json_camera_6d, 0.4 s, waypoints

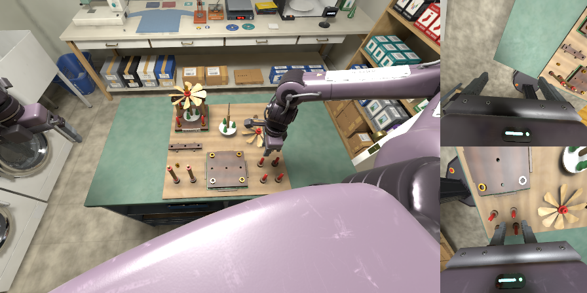R 175 9 674, -1 52 85, 2 -85 52, 34. L -458 -4 482, 0 52 85, 92 -34 21, 110. Base. Head -23 59. Camera 733, 0 -52 -85
{"right": {"position": [0.175, 0.009, 0.674], "rotation": [-1.000, -0.017, 0.004, 0.017, -0.852, 0.524], "gripper": 0.034}, "left": {"position": [-0.458, -0.004, 0.482], "rotation": [-0.394, -0.785, 0.478, 0.919, -0.336, 0.205], "gripper": 0.110}, "base": [0.000, 0.000, 0.000], "head": [-0.405, 1.022]}

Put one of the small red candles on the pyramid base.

{"right": {"position": [0.183, 0.034, 0.712], "rotation": [-0.999, 0.029, -0.024, -0.038, -0.853, 0.521], "gripper": 0.034}, "left": {"position": [-0.459, -0.004, 0.482], "rotation": [-0.394, -0.786, 0.477, 0.919, -0.337, 0.205], "gripper": 0.110}, "base": [0.000, 0.000, 0.000], "head": [-0.402, 1.022]}
